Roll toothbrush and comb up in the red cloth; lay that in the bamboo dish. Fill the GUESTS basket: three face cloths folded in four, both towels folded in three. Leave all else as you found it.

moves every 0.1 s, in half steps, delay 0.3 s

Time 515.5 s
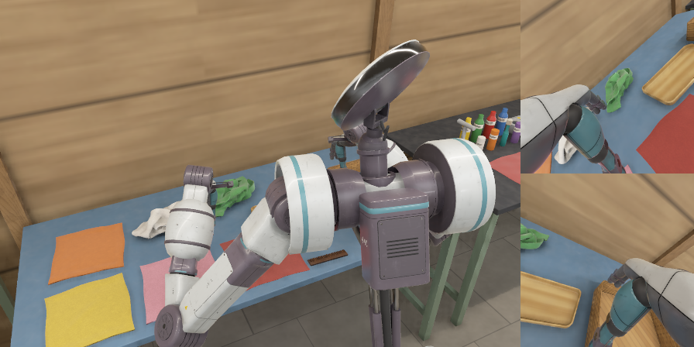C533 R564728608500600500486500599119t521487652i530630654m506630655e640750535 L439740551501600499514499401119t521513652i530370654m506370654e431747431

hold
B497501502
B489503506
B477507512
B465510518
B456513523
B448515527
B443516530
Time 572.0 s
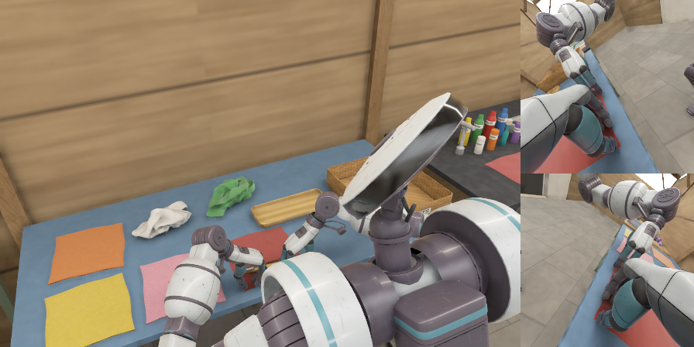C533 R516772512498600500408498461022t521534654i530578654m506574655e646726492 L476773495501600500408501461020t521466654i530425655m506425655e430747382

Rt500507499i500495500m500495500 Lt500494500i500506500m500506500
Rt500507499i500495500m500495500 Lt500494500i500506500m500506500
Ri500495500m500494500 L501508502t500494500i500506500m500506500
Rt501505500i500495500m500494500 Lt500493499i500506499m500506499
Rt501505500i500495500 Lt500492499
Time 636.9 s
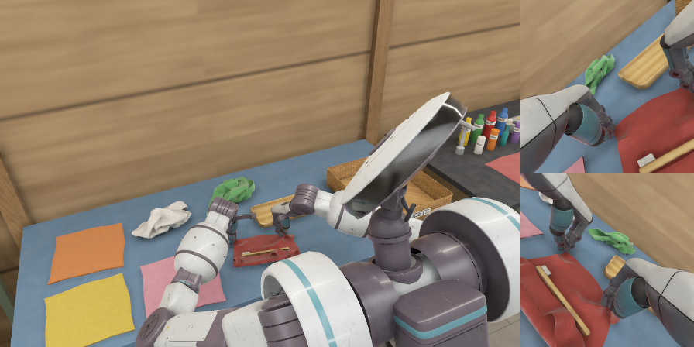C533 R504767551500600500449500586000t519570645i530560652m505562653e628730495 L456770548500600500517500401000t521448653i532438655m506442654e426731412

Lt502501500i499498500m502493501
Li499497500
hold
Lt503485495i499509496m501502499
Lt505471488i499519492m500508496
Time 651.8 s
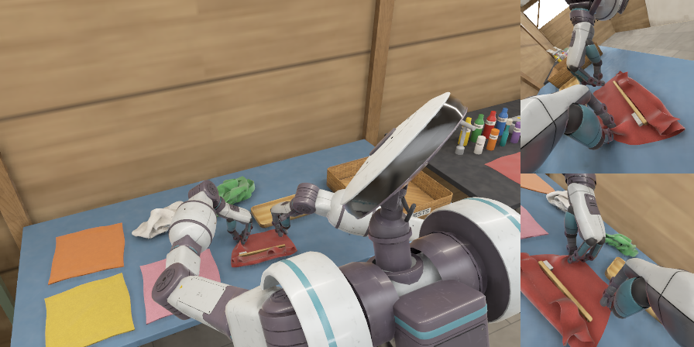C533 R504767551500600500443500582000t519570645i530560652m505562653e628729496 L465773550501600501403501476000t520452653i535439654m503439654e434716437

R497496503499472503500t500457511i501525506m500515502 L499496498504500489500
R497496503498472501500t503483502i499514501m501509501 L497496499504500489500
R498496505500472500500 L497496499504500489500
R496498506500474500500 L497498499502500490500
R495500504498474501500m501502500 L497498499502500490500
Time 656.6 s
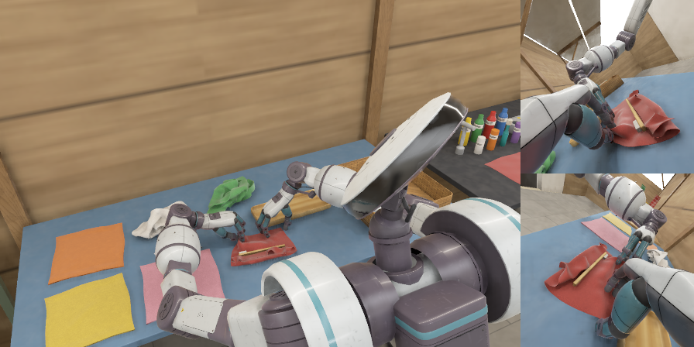C533 R498772562500600501408500461061t521517653i530598654m506598654e608715508 L464769548547586519416550478000t520451653i535439654m503440654e436727429

Ri499502500
R501510502
Ri500503500
Rm500502500
hold
Rt500502500i500500501m499499500
R497508499t500505500i500495500m500495500
R495510498
R495510498t500505500i500495500m500495500
R495508498t500504500i500495500m500495500
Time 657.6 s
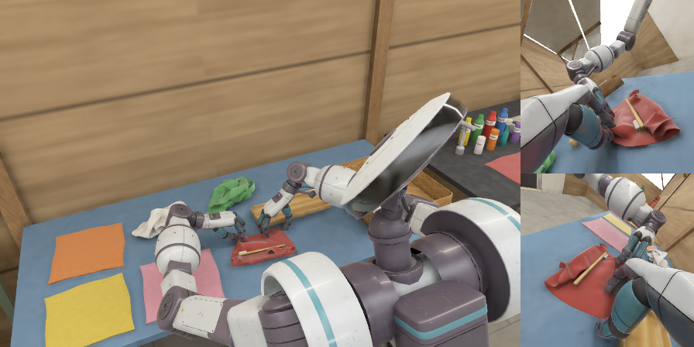C533 R498772562500600500408500461062t521517653i530599655m506600654e609715508 L464769549547586519416550478000t520451653i535439654m503440654e436728429

R495508498t500504500i500495500m500495500
R495510498t500504500i500495500m500495500
R495510498t500504500i500495500m500495500
R495510498t500504500i500495500m500495500
R495508498t500505500i500495500m500495500
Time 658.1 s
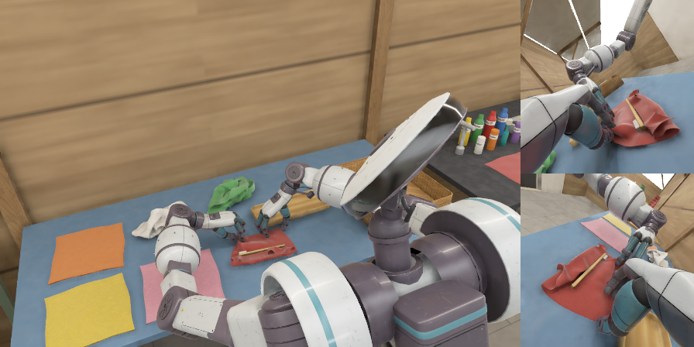C533 R496772561500600500408500461049t522523653i530592655m506591654e608715508 L464769549547586519416550478000t520451653i535439654m503440654e436728429

R495510498t500505500i500496500m500495500
R493510499t500505500i500496500m500495500
R495510498t500506500i500496500m500495500
R495510498i500496500m500495500
Rt500506499i500496500m500495500
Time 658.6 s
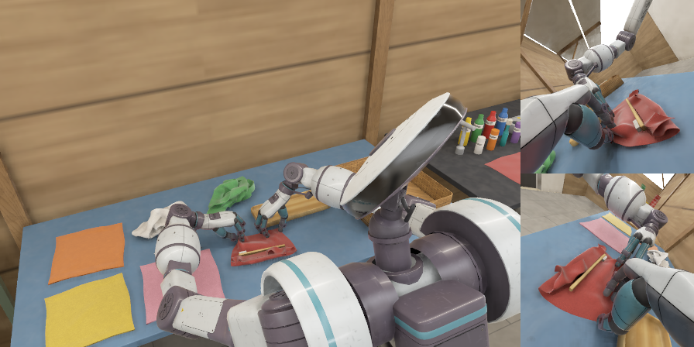C533 R495772561500600500408500461037t522527654i530586654m506584654e606715508 L464769549547586519416550478000t520451653i535439654m503440654e436728429

R500510500t500507499i500496500m500495500
Ri500496500m500495500
Rt500504500i500496500m500495500
Rt500503500i500495500m500495500
Rt500503500i500495500m500495500
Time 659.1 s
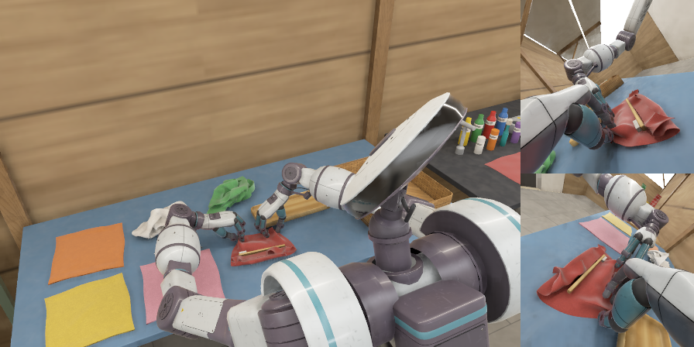C533 R494772560501600501408501461024t522534653i530581654m506576654e605715508 L464769549547586519416550478000t520451653i535439654m503440654e436728429

Rt499504500i500494500m500495500
Ri500494500m500494500
Rt500504500i500493499m500494499
Rt500504500i500492499m500494499
Rt500504500i500493499m500494499
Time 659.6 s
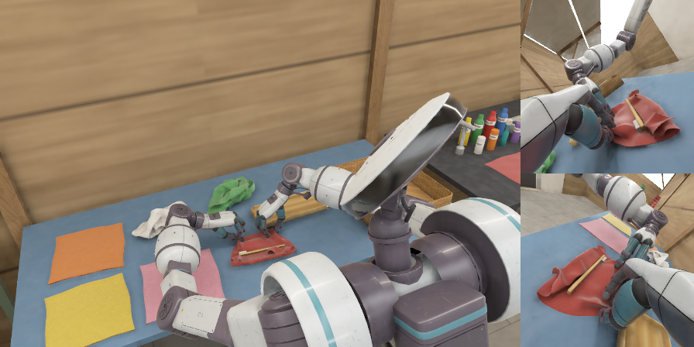C533 R493772560500600500408500461014t522539653i530577655m506569655e606716508 L464769549547586519416550478000t520451653i535439654m503440654e436728429

Rt500504500i500495500
Rt500504500i500494500m500499499
Rt500505500i500494500m500500499
Rt500505500i500493499
R505510502t500505500i500493498
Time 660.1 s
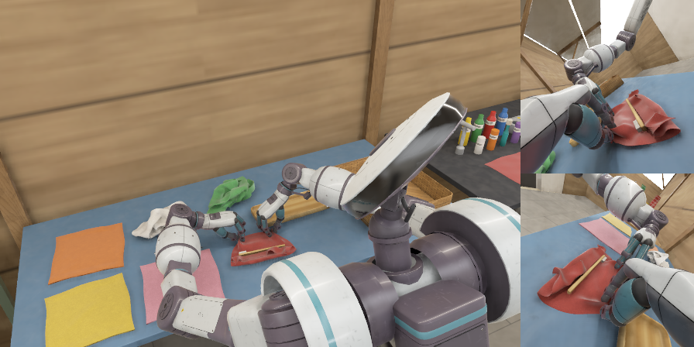C533 R493772560500600501408500461002t521544653i530569655m506564655e606716508 L464769549547586519416550478000t520451653i535439654m503439654e436728429

Rt500506500
R503510503t500507500i500495499
Rt501513496i499488496m501495498
Rt502525490i499478492m501490496
Rt504536483i498470487m501486494
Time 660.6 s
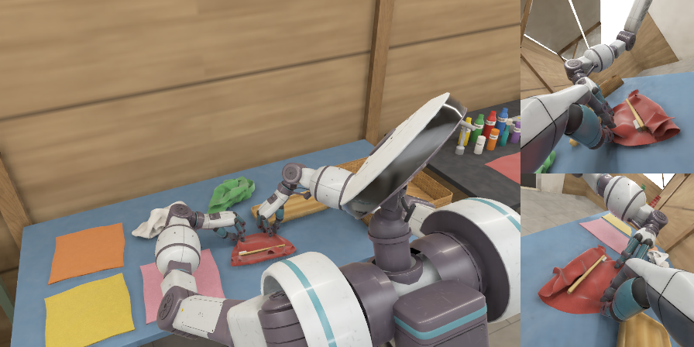C533 R494772560500600500408500461000t522548654i530567656m505565655e606715508 L464769549547586519416550478000t520451653i535439654m503439654e436728429

Rm501487494
Ri493476489
Ri496474488
hold
R503506501498500501500 L498500501
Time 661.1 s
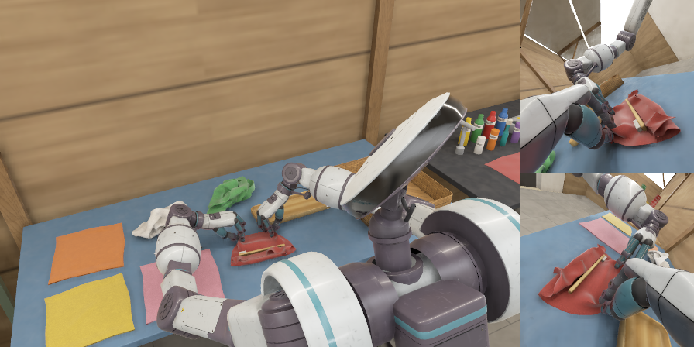C533 R494772560500600501408501461000t520551654i532564655m505562654e606715508 L464769549547586519416550478000t520451653i535439654m503439654e436728429

R504498500494500507500 L500498500
R509488500493502514500 L504496498
R513482501491502519500 L510494498499500503500
R522482501492502517500 L521492502498498505500
R532490503494502511500 L529494507497498508500e497496497
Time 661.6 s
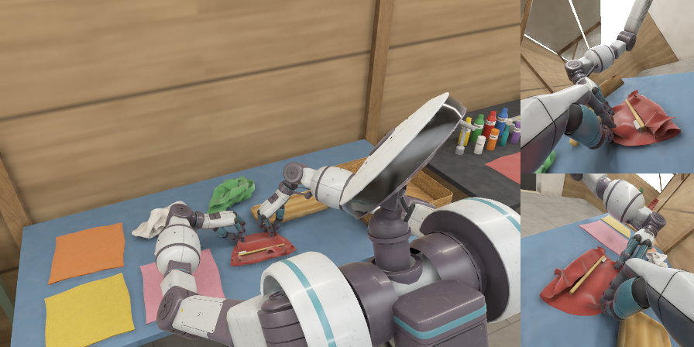C533 R494771560497600498408496461000t520551654i531564655m506562654e606716508 L464769549547586519416550478000t520451653i535439654m503439654e436728428

R536494508495504509500 L537498510495498509500
R536500508494504507500 L538498512495496509500
R539500509498502505500 L538500512495496509500
R536500508499500503500 L536498513497498508500
R537498510499502503500 L536498513496498506500
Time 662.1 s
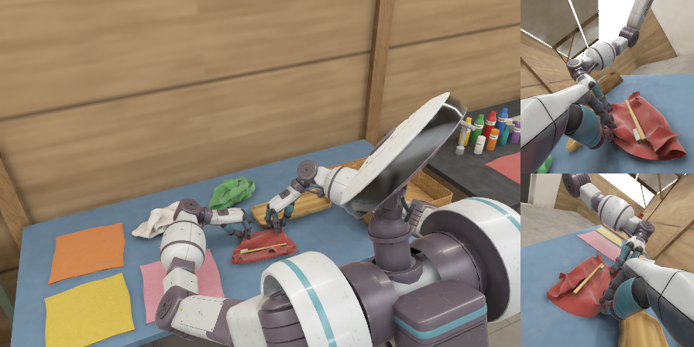C533 R501768561484599493408483464000t520551654i531564655m506562654e615719505 L471768550541590517414544475000t520451653i535439654m503439654e435727428

R536498513 L536500513497498503500
R536502513498500501500 L536500513499500503500
R535502515e521490502 L534500513
R532500514 L532500514
R530500513 L530500513
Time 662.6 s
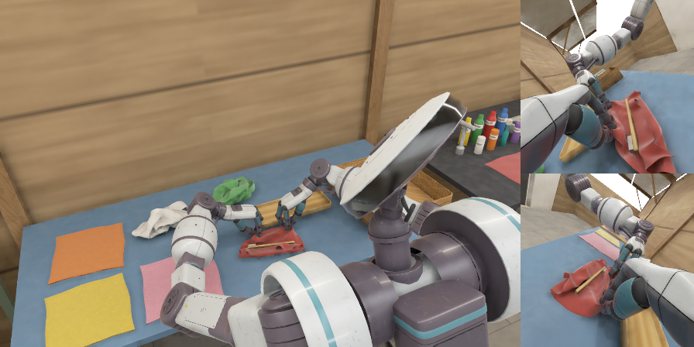C533 R511767564481598492409480465000t520550654i531564655m506562654e623720504 L481768553535593515412538472000t520451653i535439654m503439654e438728431

R526500510 L525500511
R519500509 L518500507
R511500506 L511500504
Le496494502
hold
